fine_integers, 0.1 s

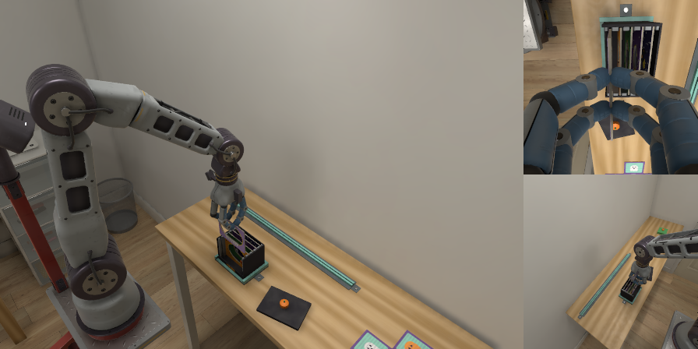R 651 -85 1021, 0 0 -100, 100 1 0, 0, tips 18 -7 145, 18 6 145, -18 6 144, -18 -7 145. Camera 160 -731 1767, 56 59 -58, 72 -70 -1
65067,-8457,102106,-22115,-22236,15,0,1842,-661,14474,1842,642,14450,-1842,637,14440,-1842,-669,14462

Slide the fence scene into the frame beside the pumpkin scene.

65083,-8447,101956,-22113,-22228,46,59,1842,895,13600,1842,-1666,13103,-1842,-1663,13095,-1842,1643,13112
